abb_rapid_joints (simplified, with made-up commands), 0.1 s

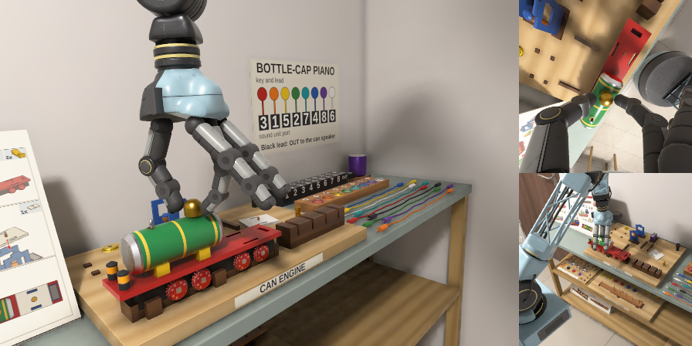R joints 10 45 38 106 -40 44 -162, 676 203 158, 0 -1 -100, -85 -53 0, 31, tips 0 -28 176, 30 125 157, 0 26 178, -30 124 157. Torso joints 596. Camera 229 402 280, 80 -57 -19, -59 -81 -6
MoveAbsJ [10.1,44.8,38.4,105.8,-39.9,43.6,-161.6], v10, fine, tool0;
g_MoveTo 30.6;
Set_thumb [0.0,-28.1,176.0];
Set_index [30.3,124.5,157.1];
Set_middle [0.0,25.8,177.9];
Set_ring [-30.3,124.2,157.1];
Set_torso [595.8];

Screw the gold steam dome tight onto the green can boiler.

g_MoveTo 24.0;
Set_thumb [0.0,-24.0,175.0];
Set_index [30.3,123.6,158.3];
Set_middle [0.0,19.3,176.4];
Set_ring [-30.3,123.5,157.7];
